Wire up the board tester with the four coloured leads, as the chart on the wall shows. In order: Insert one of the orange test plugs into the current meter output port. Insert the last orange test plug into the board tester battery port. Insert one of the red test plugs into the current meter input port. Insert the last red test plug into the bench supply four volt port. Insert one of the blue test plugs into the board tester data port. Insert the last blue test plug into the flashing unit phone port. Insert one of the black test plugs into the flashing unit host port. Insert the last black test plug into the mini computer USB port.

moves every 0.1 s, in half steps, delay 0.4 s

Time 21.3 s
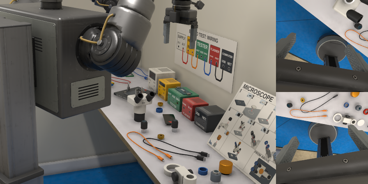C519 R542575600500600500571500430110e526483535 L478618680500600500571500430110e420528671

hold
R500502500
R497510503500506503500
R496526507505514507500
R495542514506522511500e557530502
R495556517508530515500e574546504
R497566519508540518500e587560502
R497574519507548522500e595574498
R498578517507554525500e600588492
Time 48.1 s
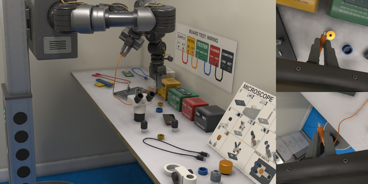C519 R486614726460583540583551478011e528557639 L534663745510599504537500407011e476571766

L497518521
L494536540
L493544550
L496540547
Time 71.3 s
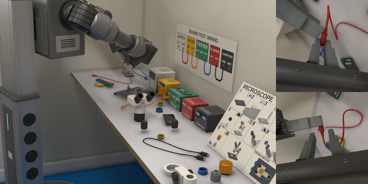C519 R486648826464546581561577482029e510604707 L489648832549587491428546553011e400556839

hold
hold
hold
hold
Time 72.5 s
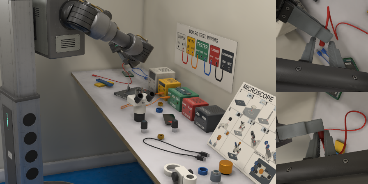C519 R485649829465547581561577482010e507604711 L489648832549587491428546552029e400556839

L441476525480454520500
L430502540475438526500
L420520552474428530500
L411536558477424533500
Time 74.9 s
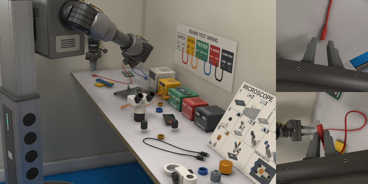C519 R485649829465547581561577482010e507604711 L431680870500600500450500413024e388573843

hold
hold
hold
L500496500
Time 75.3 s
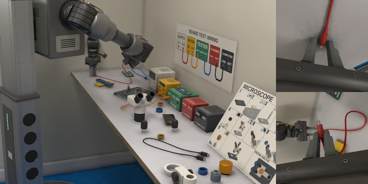C519 R485649829465547581561577482010e507604711 L431684870500600500450500413012e390576842

L499476499
L501450499
L509426492498508493500
R501500496 L523414486498522485500
R509502484497504497500 L545416473500542470500
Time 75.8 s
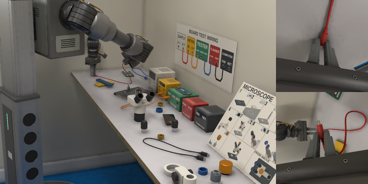C519 R485649829465547581561577482010e507604711 L431683870500600500450500413011e389575842

R521504470491508498500 L567428458502556459500e441456515
R534502455486516498500 L580444448506562454500
R546502442480524496500 L589458445511564451500
R555502431473532492500 L593470443518564449500
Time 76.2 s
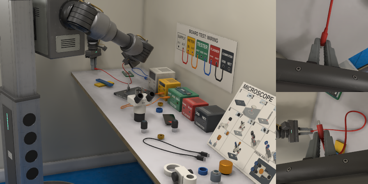C519 R485650827466548581561577480010e508604709 L436665867512599499437507423011e380564846

R559500427468538491500e537478464 L594476442524560449500
R563500420464546489500e534468477 L597480439528556447500
R568502414464550487500e525470487 L598482437531552447500
R573506405467552486500e519476490 L604482434535548448500
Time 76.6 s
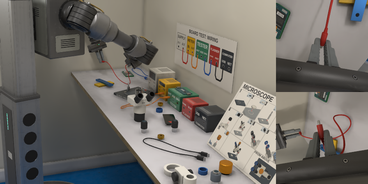C519 R493650818478558579559572463010e516604700 L452656857540592494417533455011e372562847

R572514401472548486500e509496487 L605480433535542451500
R562526405481532488500e506522466 L598478434533534457500
R550536413490516494500 L590476441528524466500
R535540430496506499500 L571480450519514479500
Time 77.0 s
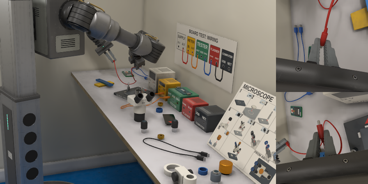C519 R507650800509576564546554429010e522599695 L473652844568573490427568500011e374568846

R522536450 L550484464509506490500e540502490
R510522474 L526490483
hold
L499500501
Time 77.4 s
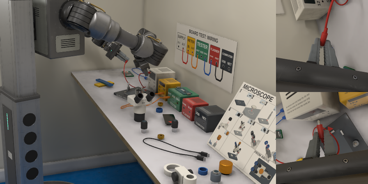C519 R520657779526582551533542415010e525604684 L495646830584553487453582533011e384575844

hold
hold
R508526491
R513550485
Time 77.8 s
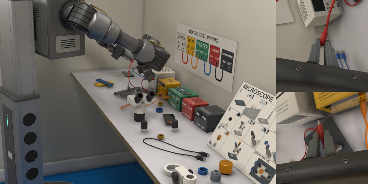C519 R522660775526582551533542415010e525605681 L498645827584552487454582534011e387574843

R517560483
R516554485
R516542488e497508482
R514528493
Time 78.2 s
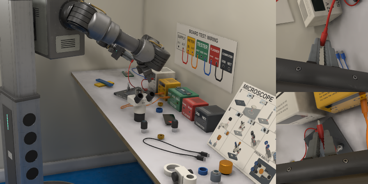C519 R523664774525582551532542415010e525608678 L498645828584552487454582534011e387574843

R513512501
R510506504
R512500505
R514498505
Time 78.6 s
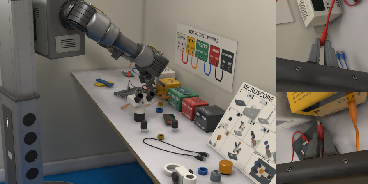C519 R527675772526582551533542415010e524610674 L498645828584552487454582534011e387574843

R517500505
R519500506
R517500505
R514500505
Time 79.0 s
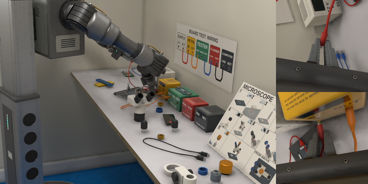C519 R529675772526582551533542415010e524610674 L498645828584552487454582534011e387574843

R514500505
hold
R514500505
R520500507
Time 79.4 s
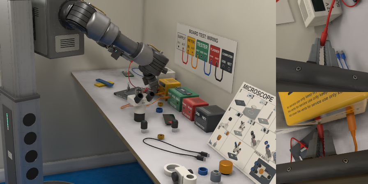C519 R530675773524583551533542416010e524610675 L498645827585552487454582534011e387574843

R526500510
R526500510
hold
hold
R509500502
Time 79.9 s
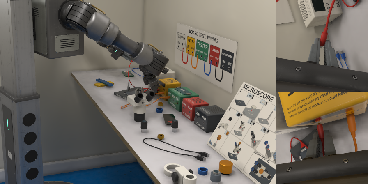C519 R531675773524583551533542416010e524609675 L498645827585552487455582534011e387574843

R500500500
R497500497
hold
hold
R500500500
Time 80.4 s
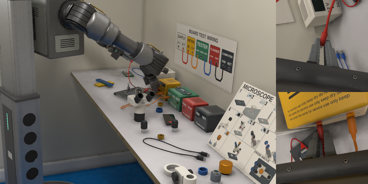C519 R531675773525583551533542415010e524610675 L498645828584552487454582534011e387574843

R501500499500500500519
hold
R501500499
hold
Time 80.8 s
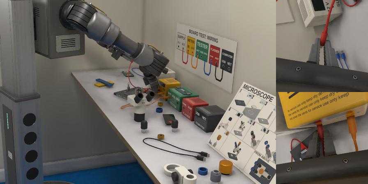C519 R531675773526582551533542416010e524610675 L498645828584552487454582534011e387574843

R497496497
R481478483
R463458470500498500500e513488479
R455436479500486500500e519474487
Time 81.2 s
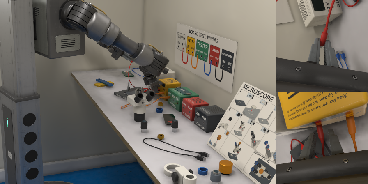C519 R532676773526582551533542416029e524610675 L498645828584552487454582534011e387574843

R453422501500470497500e521464503
R450416536503454497500e519456524
R445416566505444494500e514454544
R442424587508440494500e505458558
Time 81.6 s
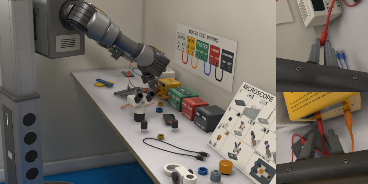C519 R525667769524582552536542417029e527607671 L498645827584552487454582534011e387574843

R442434596509440492500
R447442602514444491500
R450452605516448490500
R454464603515454492500
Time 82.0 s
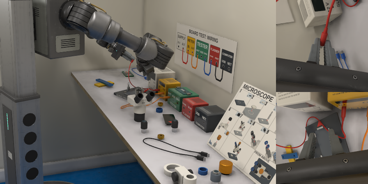C519 R515652779508580560563543435029e529598680 L498645827584552487454582534011e387574843

R461476596514464493500
R469494577508480497500e467482564
R481508555504494498500
R492508527
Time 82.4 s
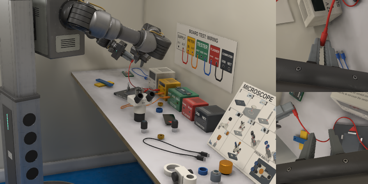C519 R502640803485573567587542474029e524592697 L498645828584552487454582534011e387574843

hold
R501500499
hold
R499502504
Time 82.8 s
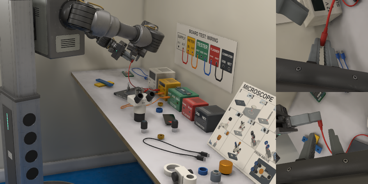C519 R497640816480570568589542484029e518590707 L498645828584552487454582534011e387574843

R495516517
R490530529
R489534533
R490530529
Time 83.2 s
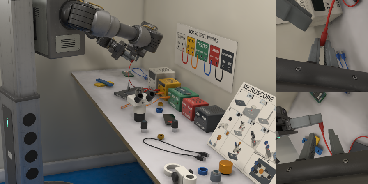C519 R498640816480570568589542483029e518590707 L498645827584552487454582534011e387574843

R495520517
R499508507500502500471
hold
R499500499500500500500
